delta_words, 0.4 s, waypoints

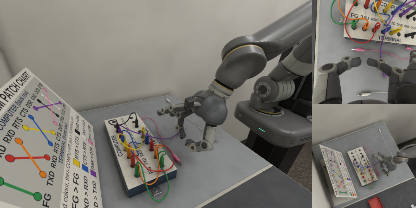R 95 327 382, -42 91 -1, -45 -19 87, 13, tips 0 -19 158, 30 124 157, 0 17 160, -30 125 157. Base. Camera 1213, 1 46 89, 100 -1 0

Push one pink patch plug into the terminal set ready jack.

R left 33 down 33 near 19 tipaway 0 close 1t500499500i500500500m500500500r500500500 B500500500
